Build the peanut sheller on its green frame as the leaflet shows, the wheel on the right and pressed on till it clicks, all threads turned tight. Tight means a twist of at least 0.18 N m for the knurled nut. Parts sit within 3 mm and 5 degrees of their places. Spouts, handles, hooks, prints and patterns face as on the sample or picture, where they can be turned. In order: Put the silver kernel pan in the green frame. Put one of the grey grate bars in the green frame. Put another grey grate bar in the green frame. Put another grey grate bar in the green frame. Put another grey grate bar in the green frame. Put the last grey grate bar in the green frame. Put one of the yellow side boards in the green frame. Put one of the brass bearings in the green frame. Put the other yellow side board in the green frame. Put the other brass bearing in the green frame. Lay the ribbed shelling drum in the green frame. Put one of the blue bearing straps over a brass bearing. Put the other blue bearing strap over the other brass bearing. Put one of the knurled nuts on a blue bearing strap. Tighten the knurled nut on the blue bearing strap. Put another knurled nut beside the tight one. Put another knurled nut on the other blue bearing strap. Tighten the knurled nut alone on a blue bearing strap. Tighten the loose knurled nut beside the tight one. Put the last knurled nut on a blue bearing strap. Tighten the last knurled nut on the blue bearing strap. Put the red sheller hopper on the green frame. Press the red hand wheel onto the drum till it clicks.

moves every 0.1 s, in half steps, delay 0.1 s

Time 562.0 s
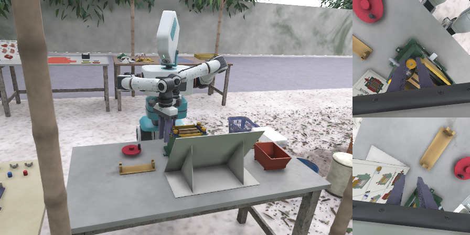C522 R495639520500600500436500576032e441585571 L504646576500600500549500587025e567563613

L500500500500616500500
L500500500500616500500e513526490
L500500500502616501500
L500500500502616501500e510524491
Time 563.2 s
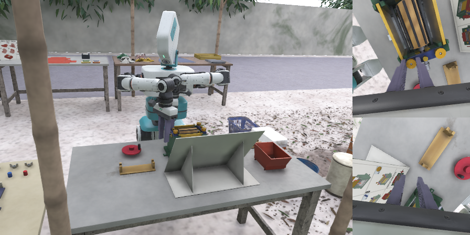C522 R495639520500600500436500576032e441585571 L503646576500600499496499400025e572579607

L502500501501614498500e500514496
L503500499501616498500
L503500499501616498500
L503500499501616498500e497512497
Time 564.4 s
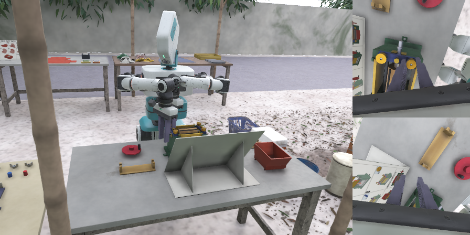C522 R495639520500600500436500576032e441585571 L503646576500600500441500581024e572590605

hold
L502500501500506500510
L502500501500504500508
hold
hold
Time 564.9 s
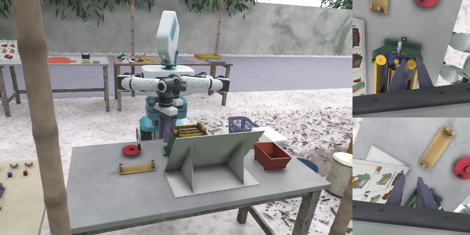C522 R495639520500600500436500576032e441585571 L503646576500600500443500582024e572589605

hold
hold
R499500502500498500515 L497498501500502500500
R493502506500490500500 L500486500
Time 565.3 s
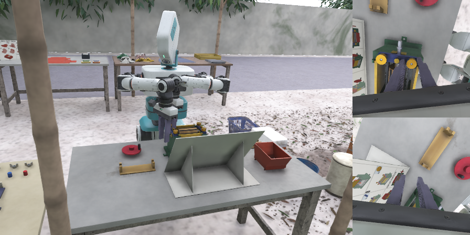C522 R495639520500600500436500576032e441585571 L504646576500600500444500583032e573589605

R487504512500480500500 L500470500
R478508522500466500500 L503456499
R468510530500454500500 L512450496498496499494
R462512536502444501500 L547468491498486499500e533478515
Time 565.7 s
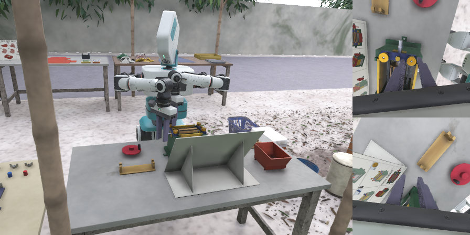C522 R492640523500600499424500565032e435585570 L504640576500600500444500583032e572586605

R458514539502436501500 L582490483496476499500
R460516542502434501500 L600502477496472499500
R458514541502434501500 L604506477496472499500
R456514540502434501500 L606506478496470500500
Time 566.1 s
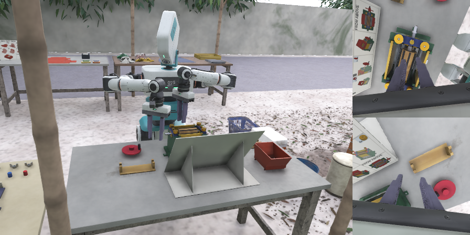C522 R483643532500600499403500523047e420588571 L520636573500600497432502573026e584584610

R458514541502436501500 L606506478494470500500e566506539
R460514542502436501500 L607506476494470500500e559504541
R458514541502434501500 L606506478496470500500e556504544
R458514541502434501500 L606508478496470500500e550510542
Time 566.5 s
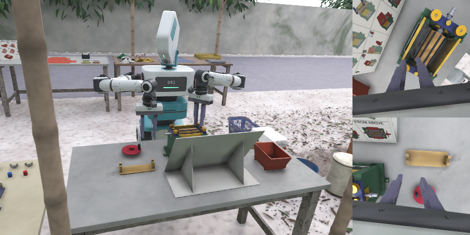C522 R474646541500600499404499473047e407590574 L543637568501600493417505556026e599587619

R458514541503434499500 L605508475494470500500e543510539
R458514541503434499500 L605510475494472500500
R458516541502434501500 L604512477496472500500
R458516541501434503500 L606514478495470502500
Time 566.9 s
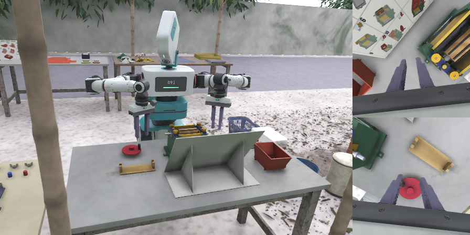C522 R464650550500600499429500429047e395593580 L567639563502599490406506535026e609589629

R458514539502434501500 L606514478493470501500
R458514541502436501500 L604514477493470501500
R458518539500438500500 L604514477493472501500
R468528532500448500500 L605514475493472501500e513504520
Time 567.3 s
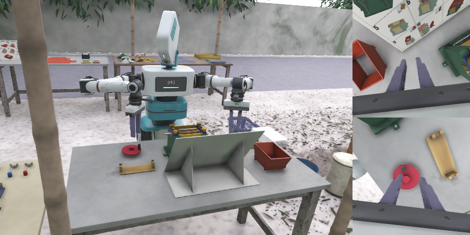C522 R454653559500600499473499404047e385596586 L591643558503599486401504512026e615593636

R478536523502462501500 L605514475493470501500e508502512
R487536512502480501500 L605514475494470504500e504508506
R497532503 L600518477494472504500e501508503
R500518500 L580528483493478501500
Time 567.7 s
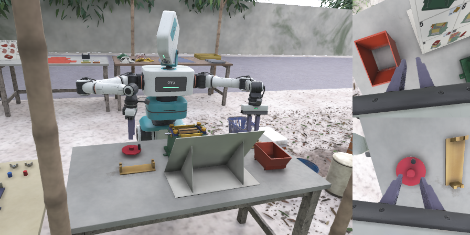C522 R449660564500600500503500400047e379600592 L614646553503598482401502489026e617594639

L557536486496484500500
L531536493
L508530497
L498516499
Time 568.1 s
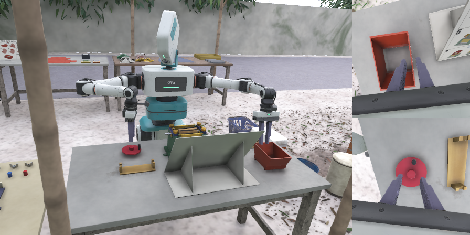C522 R449662564500600500502500400047e379600592 L628653551504598480403499477026e617597638

hold
hold
hold
R500512500500502500500 L500514500
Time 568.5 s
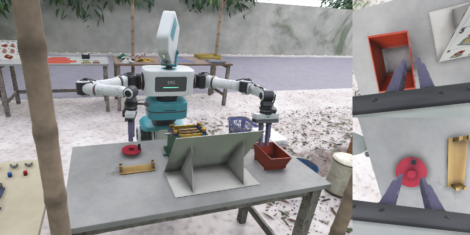C522 R449662564500600500502500400047e379600592 L628655551505598480403500477026e617598638

R498526499500504500500 L500532500
R498540499500504500500 L500546500
R498548499500504500500e500508500 L500550500
R498548499 L502542501498500499500
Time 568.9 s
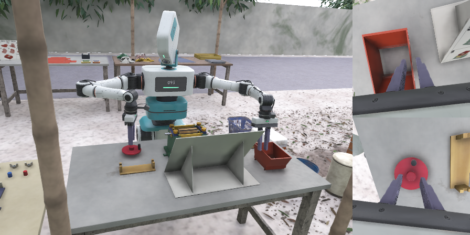C522 R449669564500600500500500400047e379602592 L628663551505598480403500477026e618601639

R500542500 L502530501498500499474
R502532501 L500516500
R500522500
R500512500
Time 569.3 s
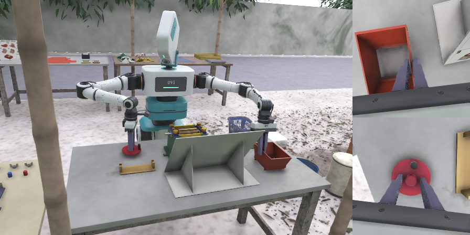C522 R449677564500600500499500400047e379604592 L628668551505598479403500477003e618604639

hold
R500500500
R500500500500500500460
R500500500500500500460
R500500500500500500460
hold
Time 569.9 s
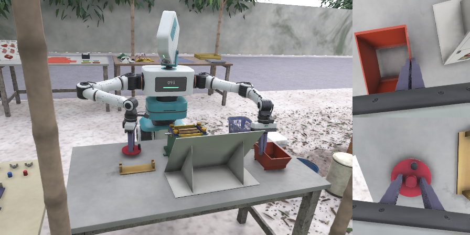C522 R448679564500600500499500400043e379605592 L628668551505598479403500477003e618604639

R500500500500500500468
hold
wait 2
L500482500
L497464501
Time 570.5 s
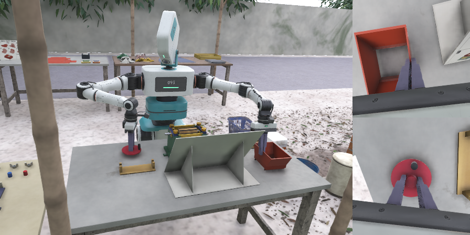C522 R448679564500600500499500400030e379605592 L628668551505598479403500477003e618604639

L486442503
L474426505e500466500
L458416507503500499500e496460499
L442412509e494464498
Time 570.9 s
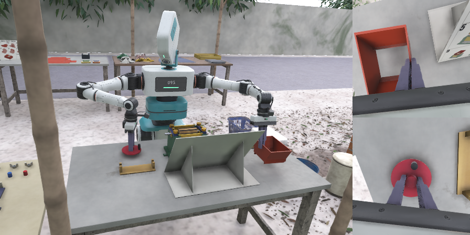C522 R448679564500600500499500400030e379605592 L625657551505598479403500477003e618599640

L435412511e492462493
L433414512503498499500
L428422514
L418432512
